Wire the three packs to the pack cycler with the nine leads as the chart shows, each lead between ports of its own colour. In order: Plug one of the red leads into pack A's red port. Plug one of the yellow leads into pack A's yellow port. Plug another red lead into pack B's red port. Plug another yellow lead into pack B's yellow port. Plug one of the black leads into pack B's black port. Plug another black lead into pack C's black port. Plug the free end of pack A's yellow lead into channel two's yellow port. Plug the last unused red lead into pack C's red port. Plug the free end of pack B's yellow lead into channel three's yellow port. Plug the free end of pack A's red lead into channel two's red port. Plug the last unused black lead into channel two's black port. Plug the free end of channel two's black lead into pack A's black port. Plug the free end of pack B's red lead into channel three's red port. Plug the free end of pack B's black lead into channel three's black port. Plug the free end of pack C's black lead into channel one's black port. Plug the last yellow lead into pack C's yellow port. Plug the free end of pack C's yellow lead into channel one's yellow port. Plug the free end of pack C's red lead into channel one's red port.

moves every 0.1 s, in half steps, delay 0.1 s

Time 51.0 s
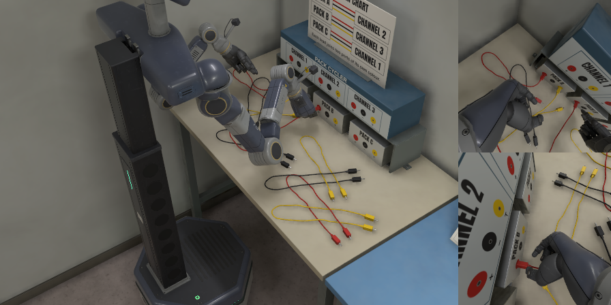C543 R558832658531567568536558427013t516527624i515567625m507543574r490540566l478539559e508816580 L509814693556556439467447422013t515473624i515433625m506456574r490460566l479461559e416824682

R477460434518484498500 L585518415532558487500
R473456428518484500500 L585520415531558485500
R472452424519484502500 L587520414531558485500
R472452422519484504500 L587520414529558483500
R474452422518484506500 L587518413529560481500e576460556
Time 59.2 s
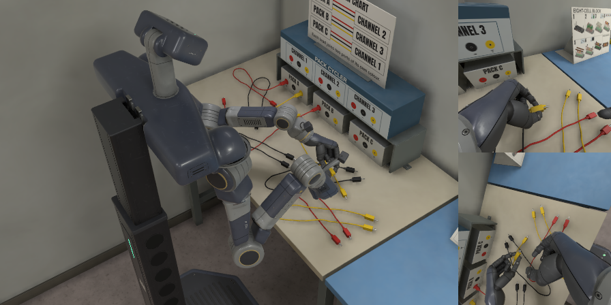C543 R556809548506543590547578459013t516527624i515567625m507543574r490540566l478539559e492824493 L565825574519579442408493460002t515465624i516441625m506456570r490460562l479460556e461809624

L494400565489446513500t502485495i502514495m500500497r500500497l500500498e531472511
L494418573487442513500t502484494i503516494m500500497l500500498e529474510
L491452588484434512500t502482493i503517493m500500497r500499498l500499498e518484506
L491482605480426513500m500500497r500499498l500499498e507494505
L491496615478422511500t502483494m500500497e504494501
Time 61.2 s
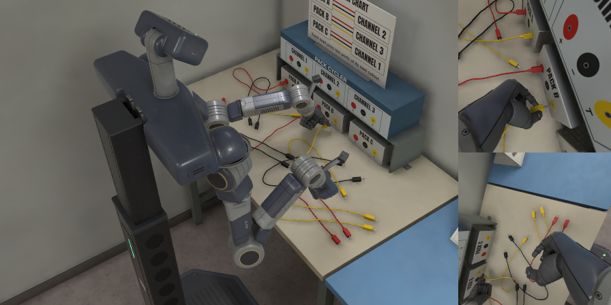C543 R556809548506543590547578459013t516527624i515567625m507543574r490540566l478539559e492824493 L570841646573568493544445429002t516464624i516441625m506455563r490458556l478459551e468806622

hold
hold
hold
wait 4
L500500500
L505500505498506502500
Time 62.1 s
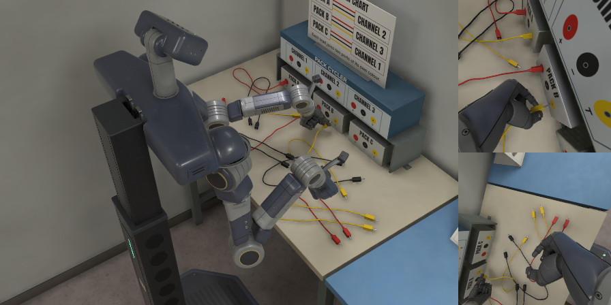C543 R556809548506543590547578459013t516527624i515567625m507543574r490540566l478539559e492824493 L570841645573568493544445429003t517465624i516441625m506455563r490457556l478459551e468806622

L509500510499512504500
L509500510498510502500
L508498506
L507498505
L507498505
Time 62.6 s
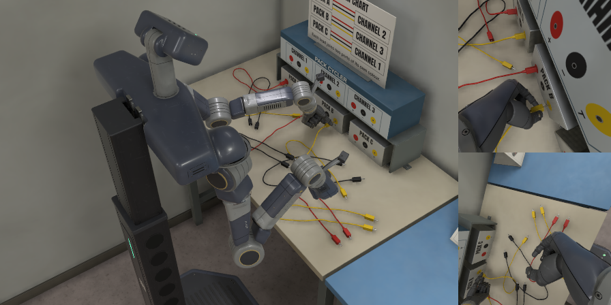C543 R556809548506543590547578459013t516527624i515567625m507543574r490540566l478539559e492824493 L572841647571569488540445427003t517465624i516441625m506455563r490457556l478459551e470803624

L503498503
hold
L500498502t501491497i502510497
Lt501489497i502512496
Lt501487496i502514495
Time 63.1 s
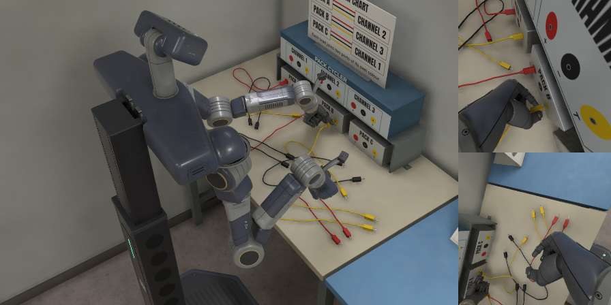C543 R556809548506543590547578459013t516527624i515567625m507543574r490540566l478539559e492824493 L573841648571569488540445427002t516465624i516441625m506455563r490457556l478459551e471802624

Lt502485495i503516494
Lt502484494i503517493
Lt502483494i503518493
L500498500500498500500t502480492i503521491
L504496499500488502500t503477491i505523490
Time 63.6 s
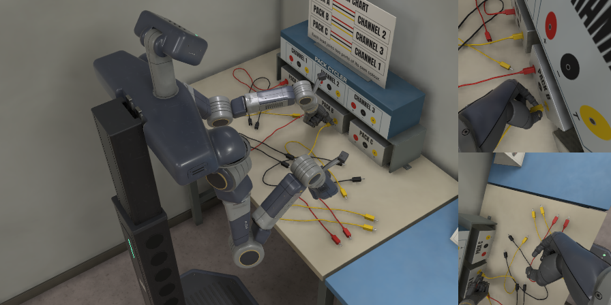C543 R556809548506543590547578459013t516527624i515567625m507543574r490540566l478539559e492824493 L573841648571569488541445427002t516464624i516441625m506455563r490457556l478459551e471802624

L510494498498478502500
L512494499498476502500i505524489
L513494503498478502500
L511494504498480502500
L513494505500482502500
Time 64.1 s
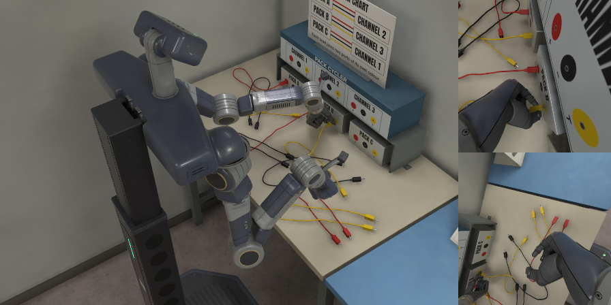C543 R556809547506543590547578459013t516527624i515567625m507543574r490540566l478539559e492824493 L575841648569572501557446438001t514464624i516441625m506455563r490457556l478459551e479797621

L514494507500488502500
L514492509t508477491i505524490
L514494507
L515496503501500496500
L513498503
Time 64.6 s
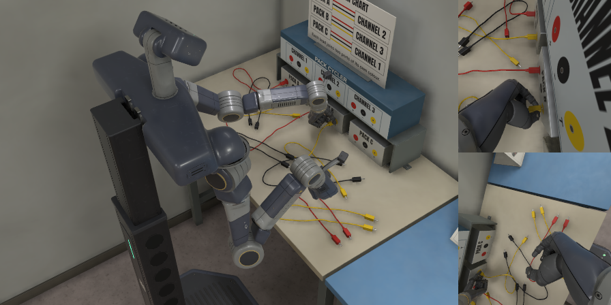C543 R556809547506543590547578459013t516527624i515567625m507543574r490540566l478539559e492824493 L576841649568573504561447441000t511462623i515440625m506455563r490457556l478459551e482794620

L513500505t511479491i505525489
L510500506
L508498506
L510496508
L512494508
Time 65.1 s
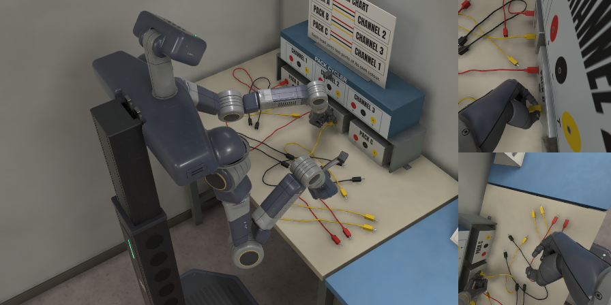C543 R556809547506543590547578459013t516527624i515567625m507543574r490540566l478539559e492824493 L577841649568573504561447441000t512462623i515440625m506455563r490457556l478459551e482793620

L513494505t512479491
L515494503
L515498505t506479491
L513500505501502496500
L507500503501510496500
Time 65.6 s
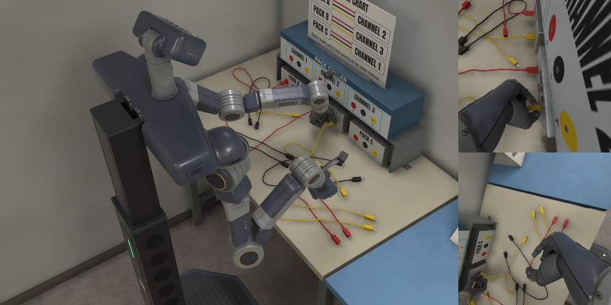C543 R556809547506543590547578459013t516527624i515567625m507543574r490540566l478539559e492824493 L577841649568573504561447441000t511461622i515439626m506455563r490457556l478459551e483793620

L498498498503516495500
L490500494503516495500
L488500492501514496500e472522513
L488498492500510498500
hold
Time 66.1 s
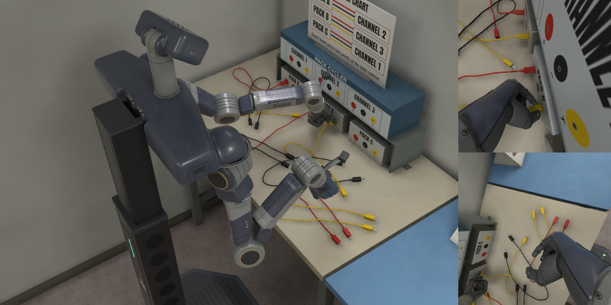C543 R556809548506543590547578459013t516527624i515567625m507543574r490540566l478539559e492824493 L576841649571571497551446433000t514462623i515439626m506455563r490457556l478459551e478798622

Lt502478491
hold
L496496499500500500500
hold
hold
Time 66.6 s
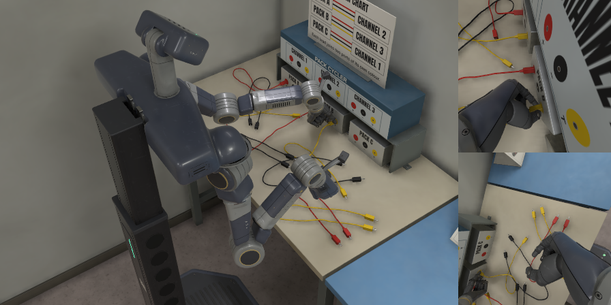C543 R556809548506543590547578459013t516527624i515567625m507543574r490540566l478539559e492824493 L576841649571571496550446433000t514462623i515439626m506455563r490457556l478459551e477798623

L495498497
L498498498t501478490
hold
hold
hold
L498498498
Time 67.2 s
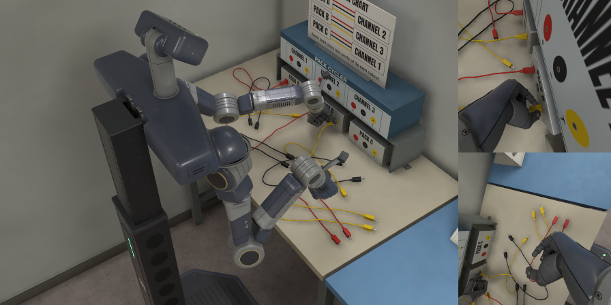C543 R556809548506543590547578459013t516527624i515567625m507543574r490540566l478539559e492824493 L576841649571571496551446433000t513462623i515439626m506455563r490457556l478459551e477798623

hold
hold
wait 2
L495498497t501488496i503515495
L492498494t500499500i500501500
L490498492t500501500i500499500
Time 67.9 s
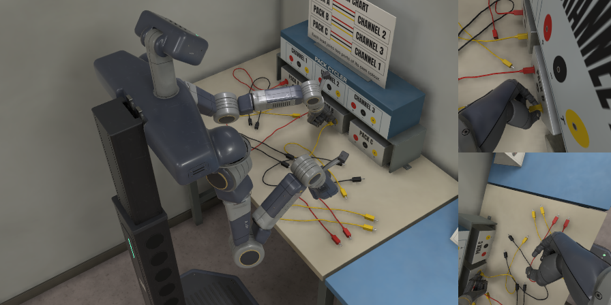C543 R556809548506543590547578459013t516527624i515567625m507543574r490540566l478539559e492824493 L576841649571571496551446433001t513462623i516439626m506455563r490457556l478459551e477798623

Lt499502500i499498500
L493498497t499503499i499497499
Lt500507500i500495499m500500502r500501502l500500502
Lt501507500m500502504r500501504l500501503
Lt502506501i500498500m500502508r500502507
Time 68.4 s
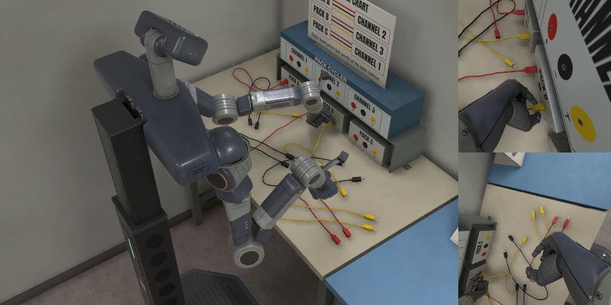C543 R556809548506543590547578459013t516527624i515567625m507543574r490540566l478539559e492824493 L575841648571571496551446433011t513469623i515433625m506455565r490458558l478459553e476799622

Li500501500m500501504l501502505
Lt501502501m500499504r500500502l501500503
L494494499m500499503r500500502l500500503
L489490498r500500502l500500502
L482484500m500500502
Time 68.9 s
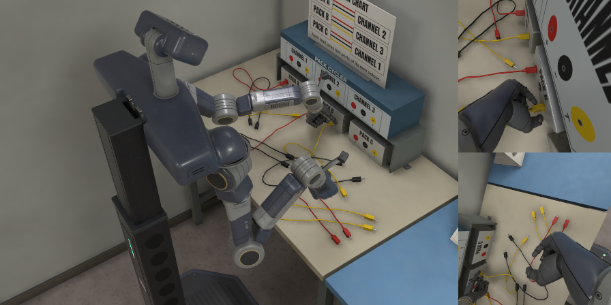C543 R556809548506543590547578459013t516527624i515567625m507543574r490540566l478539559e492824493 L574840648571571496551446433014t515473624i515433625m506456572r490459564l478460558e475799623

L471476500m500500502r500500502
L463472490l501500501
L452476470m500500502
L451482458
L458490460
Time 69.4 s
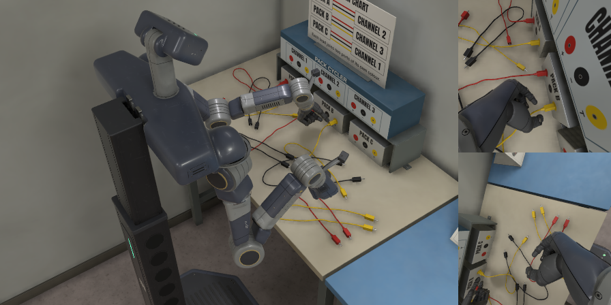C543 R556809548506543590547578459013t516527624i515567625m507543574r490540566l478539559e492824493 L565834644571571496551446433013t515473624i515433625m507456574r490459566l479460559e470804623

L472496469
L488500484
hold
hold
hold
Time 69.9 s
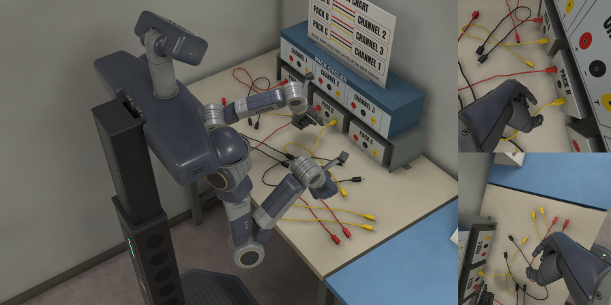C543 R556809548506543590547578459013t516527624i515567625m507543574r490540566l478539559e492824493 L561834639571571496551446433013t515473624i515433625m507456574r490459566l479460559e465808621

hold
L497494503502502498500e498496509
L495492507503506497500e491498516
L495490513508512498500e488498519
L492486518512518497500e482500520
L490482521516524496500e473500527
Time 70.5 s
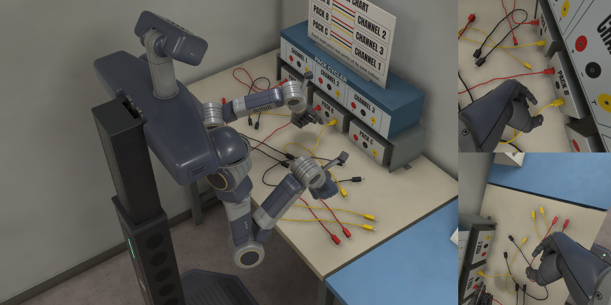C543 R556809548506543590547578459013t516527624i515567625m507543574r490540566l478539559e492824493 L560832641571570495545448427013t515473624i515433625m507456574r490459566l479460559e462808625

L486484518518528498500e466500530
L481486515520532499500e460500534
L476488510522536499500e452500533
L470492503523540501500e446500533
L464496494523542503500e441500530
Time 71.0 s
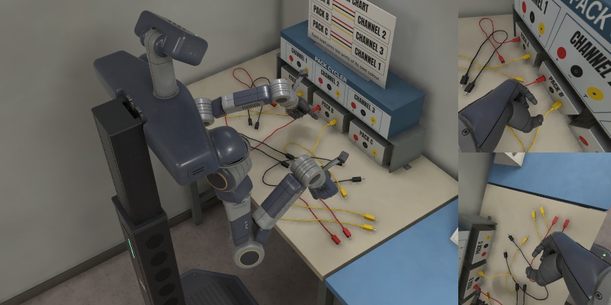C543 R556809548506543590547578459013t516527624i515567625m507543574r490540566l478539559e492824493 L556828645570570488523462410013t515473624i515433625m507456574r490459566l479460559e453808632

L460502485524544505500e436500527
L455506473524546505500e433500521
L450510462522548505500e430500516
L448512452517548504500e431500512
L447512447515546503500e433500505
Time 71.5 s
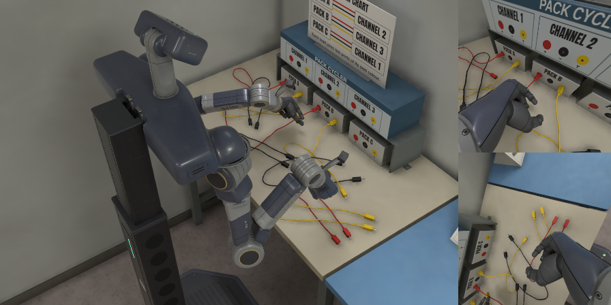C543 R556809548506543590547578459013t516527624i515567625m507543574r490540566l478539559e492824493 L545830639559577476482483403013t515473624i515433625m507456574r490459566l479460559e435809638

L447510440515544503500e436500500
L449506438511540502500
L453504437508536500500
L458500440505534497500e453498490
L462496443503530497500e458500487
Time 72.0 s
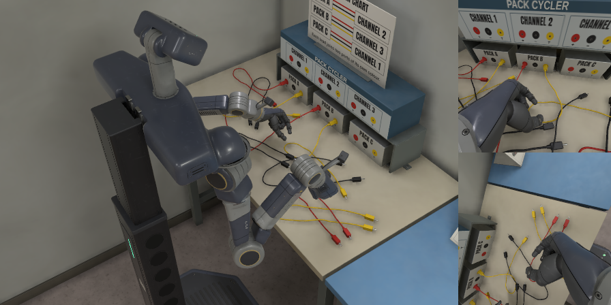C543 R556809548506543590547578459013t516527624i515567625m507543574r490540566l478539559e492824493 L530832622546581465446495416013t515473624i515433625m507456574r490459566l479460559e418809638

L468494450503524497500e467500489
L475492461503520495500e473498492
L481492470501514496500e480498494
L487494480500508498500e489498496
L494498491500504500500e496500499
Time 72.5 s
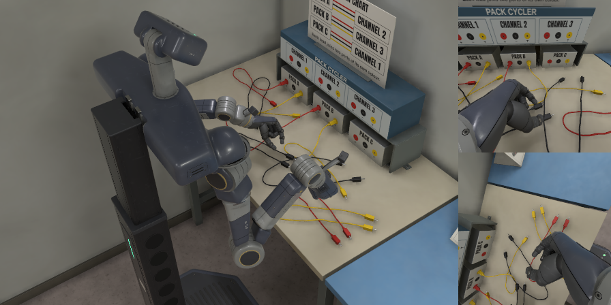C543 R556809548506543590547578459013t516527624i515567625m507543574r490540566l478539559e492824493 L522831610541581458429500430013t515473624i515433625m507456574r490459566l479460559e408809635

hold
hold
hold
L498514498
L498530498
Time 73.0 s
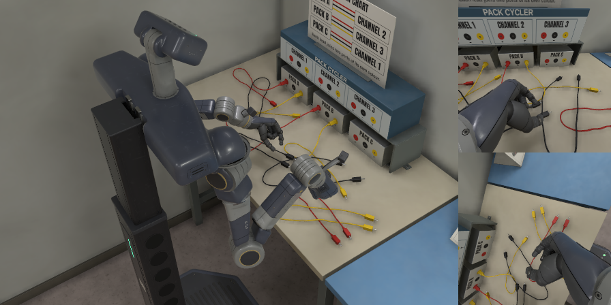C543 R556809548506543590547578459013t516527624i515567625m507543574r490540566l478539559e492824493 L521832609540581458428500431013t515473624i515433625m507456574r490459566l479460559e407809634

L500540498
L500542498
L498528498
L498512500
hold
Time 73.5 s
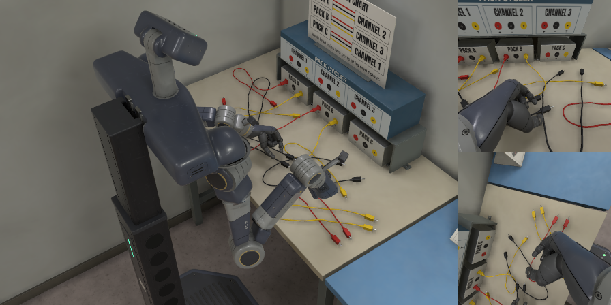C543 R556809548506543590547578459013t516527624i515567625m507543574r490540566l478539559e492824493 L521840609541581457428500431013t515473624i515433625m507456574r490459566l479460559e405810632

hold
L498500498
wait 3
L507506496500498500500
L516514490500494500500
L521520485500492500500
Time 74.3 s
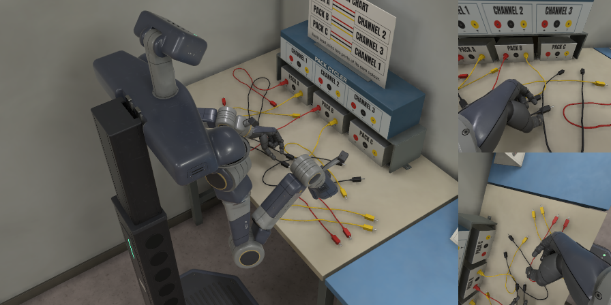C543 R556809548506543590547578459013t516527624i515567625m507543574r490540566l478539559e492824493 L523842608541581458429500430013t515473624i515433625m507456574r490459566l479460559e406810632

L523524484500490500500
L518526488
L510524491
L505520495
L503516495
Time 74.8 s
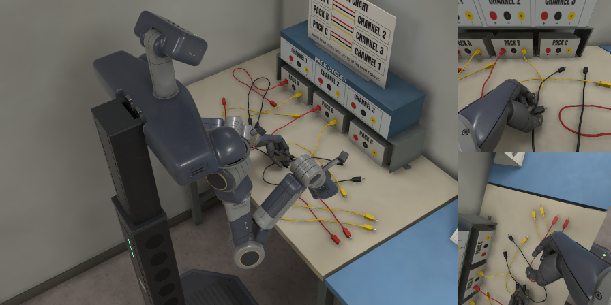C543 R556809548506543590547578459013t516527624i515567625m507543574r490540566l478539559e492824493 L528848605543581460432500426013t515473624i515434625m507456574r490459566l479460559e411816624

L499510496
hold
Lt499501500i499500500
L500504498
Lt499502500
hold
Li499500501
L498506498t498502501
L498508498500500500500i499499501
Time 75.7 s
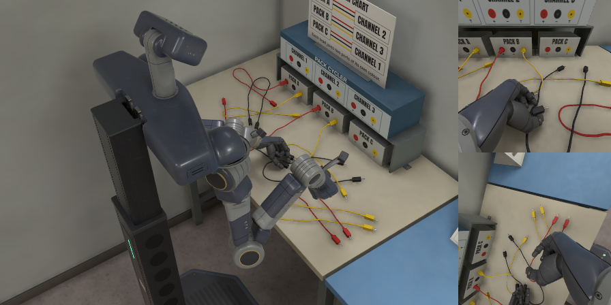C543 R556809548506543590547578459013t516527624i515567625m507543574r490540566l478539559e492824493 L528849605543581460432500426013t516473624i515434625m507456574r490459566l479460559e411817623

hold
Lt498501500
hold
Li500498500
Lt499496500i501506500
L500506498t499495500
L500502498500500500500t499494500i500507500
